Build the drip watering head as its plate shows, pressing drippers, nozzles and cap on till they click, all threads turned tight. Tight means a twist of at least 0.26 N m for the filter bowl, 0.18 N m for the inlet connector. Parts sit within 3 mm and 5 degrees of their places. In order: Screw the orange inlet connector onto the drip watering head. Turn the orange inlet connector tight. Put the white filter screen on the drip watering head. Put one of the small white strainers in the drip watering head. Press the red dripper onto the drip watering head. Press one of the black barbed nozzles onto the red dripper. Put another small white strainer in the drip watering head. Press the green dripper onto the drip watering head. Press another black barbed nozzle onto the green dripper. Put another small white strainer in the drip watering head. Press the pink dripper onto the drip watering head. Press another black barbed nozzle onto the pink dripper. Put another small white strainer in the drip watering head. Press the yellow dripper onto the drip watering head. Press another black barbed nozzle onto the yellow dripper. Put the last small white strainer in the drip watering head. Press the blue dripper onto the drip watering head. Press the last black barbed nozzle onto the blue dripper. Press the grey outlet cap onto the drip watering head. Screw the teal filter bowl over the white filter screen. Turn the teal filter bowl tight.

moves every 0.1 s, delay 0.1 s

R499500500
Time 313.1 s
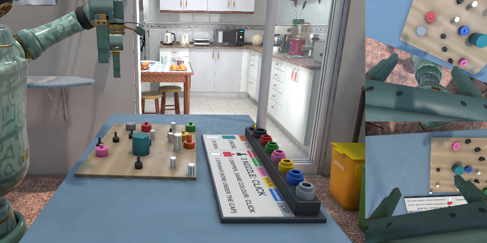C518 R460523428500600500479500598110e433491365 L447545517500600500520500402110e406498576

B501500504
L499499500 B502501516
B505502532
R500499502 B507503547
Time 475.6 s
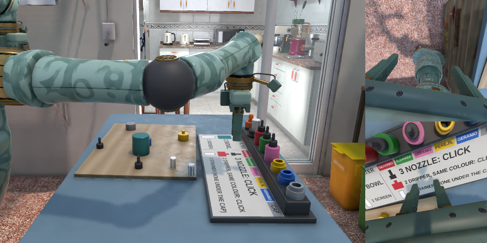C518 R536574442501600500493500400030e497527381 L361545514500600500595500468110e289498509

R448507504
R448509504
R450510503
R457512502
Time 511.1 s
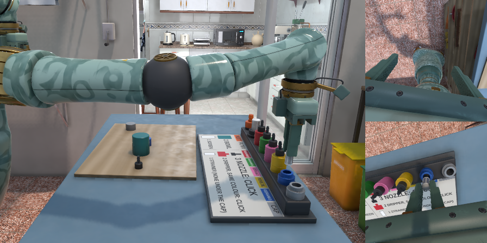C518 R563571410500600500502500400016e497527382 L361545514500600500595500468110e289498509

R500504499
R500507499
R500508500
R500508500
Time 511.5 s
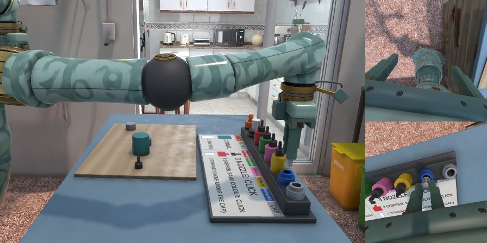C518 R563573410500600500502500400016e497527382 L361545514500600500595500468110e289498509

R499509500
R499510500
R500511499
R500512499
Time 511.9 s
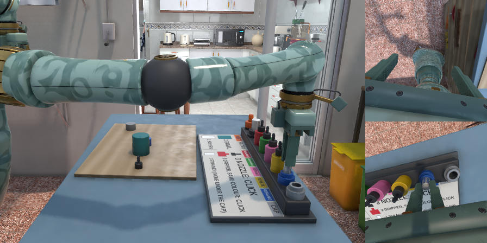C518 R563578410500600500502500400016e497527381 L361545514500600500595500468110e289498509

R500511499
R500508500
hold
hold
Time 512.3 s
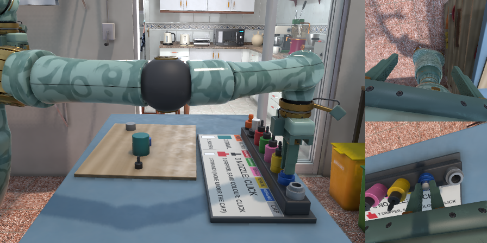C518 R563582410500600500502500400016e497527381 L361545514500600500595500468110e289498509

hold
R500500500500500500512
hold
hold
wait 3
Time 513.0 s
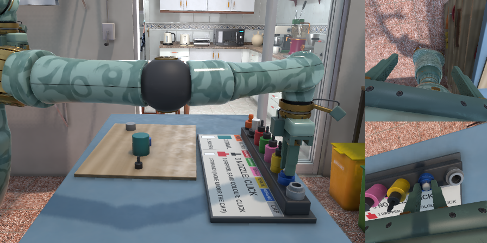C518 R563582410500600500502500400028e497527381 L361545514500600500595500468110e289498509

R499494500
R498484500
R494474504
R487468511
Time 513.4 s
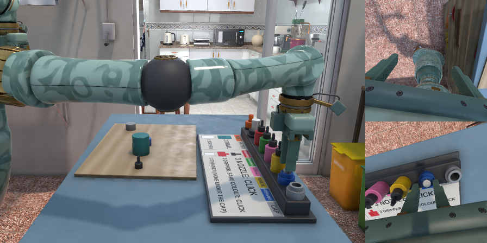C518 R562578411500600500502500400028e497527381 L361545514500600500595500468110e289498509

R477470519
R467478528
R461487533
R458494536e498500493
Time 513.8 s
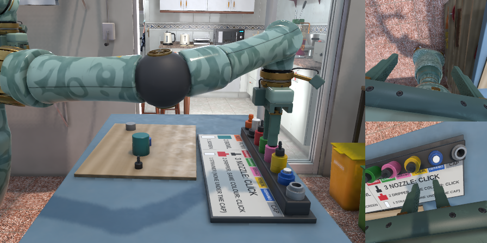C518 R552567420501600500502500400028e496524377 L361545514500600500595500468110e289498509

R457499536e500503498
R457502536e502504503
R457504537
R457504537
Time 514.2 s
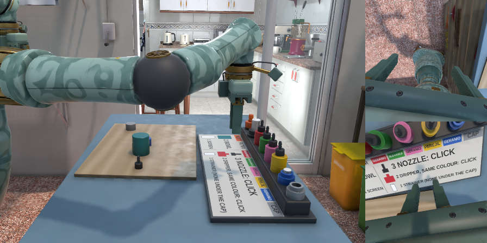C518 R534567435501600500502500400028e495525375 L361545514500600500595500468110e289498509

R457504536
R457504537
R457503537
R457503537
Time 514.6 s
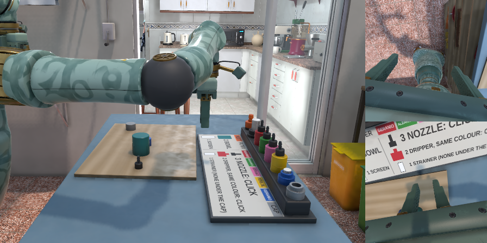C518 R516568451501600500502500400028e497527381 L361545514500600500595500468110e289498509

R457503536
R457503536
R458504536
R458505537
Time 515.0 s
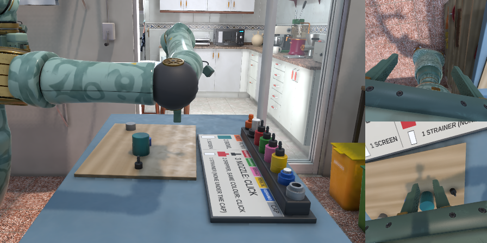C518 R498570466501600500501500400028e499530394 L361545514500600500595500468110e289498509

R458508536e499507541
R460513534
R465519529500500501500
R473524522
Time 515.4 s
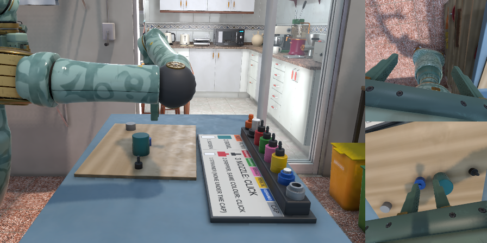C518 R481574481500600500502500400028e499533411 L361545514500600500595500468110e289498509

R483525514
R491522507
R496515502
R499507500
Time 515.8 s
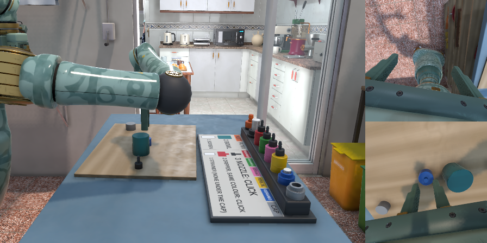C518 R474584487500600500502500400028e497539419 L361545514500600500595500468110e289498509

hold
hold
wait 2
R500507500
R500514499500500500492
